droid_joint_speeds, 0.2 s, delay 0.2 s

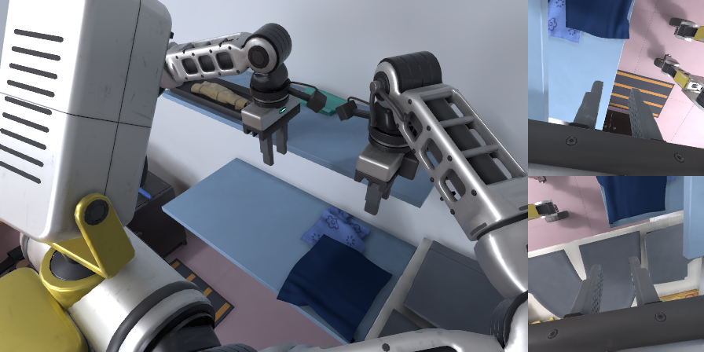R joints 126 49 -94 100 -66 105 -37, 409 -222 511, 9 0 -100, 100 1 9, 32. L joints 118 11 -83 83 111 -104 -14, 407 -6 511, 9 1 -100, -100 -1 -9, 32. Torso joints 483. Base. Camera 1 -334 873, 58 52 -63, 65 -76 -3

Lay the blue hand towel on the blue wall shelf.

[0.01, -0.02, 0.02, -0.04, 0.01, 0.03, -0.01, 0.71, 0.01, -0.01, 0.02, -0.04, 0.01, -0.03, -0.01, 0.71, -0.092, 0.000, 0.000, 0.00]
